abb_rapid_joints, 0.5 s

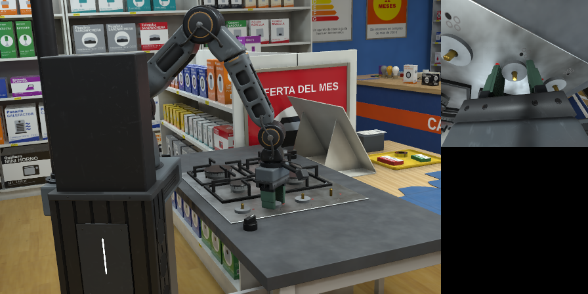R joints 93 39 117 0 24 24, 37 -393 18, 0 0 -100, -89 45 0, 43. Torso joints 574. Base. Camera -1248 -454 470, 96 15 -22, 14 -99 -5
MoveAbsJ [93.3,38.9,117.2,-0.2,24.1,23.6], vmax, fine, tool0;
g_MoveTo 42.8;
Set_torso [574.1];
Set_base [0.0,0.0,0.0];

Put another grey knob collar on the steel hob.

MoveAbsJ [93.4,39.0,117.2,0.0,24.0,23.4], vmax, fine, tool0;
g_MoveTo 57.8;
